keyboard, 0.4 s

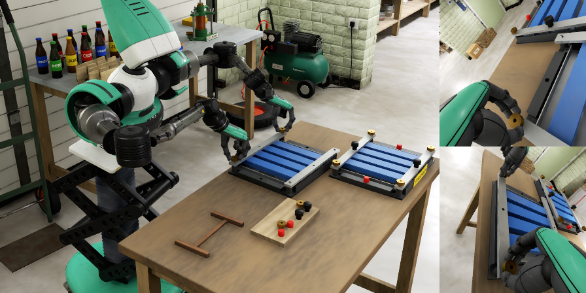R 44 874 1649, -1 100 -2, 91 1 40, 16, tips 16 32 124, 24 62 125, 6 64 125, -10 43 56, -22 42 51. L 224 875 1868, 2 100 -3, -96 1 -29, 18, tips 15 -30 124, 24 -62 125, 6 -64 125, -10 -43 56, -22 -42 51. Base. Camera 940, 0 45 89, 100 0 0

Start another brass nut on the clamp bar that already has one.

R> w1 e46 l1 x15 thumb 0 4 -2 index 0 -3 0 middle 0 -1 -1 L> i1 e37 l1 x14 thumb 1 -3 -1 middle 0 1 0 ring 0 2 9 little 0 2 7
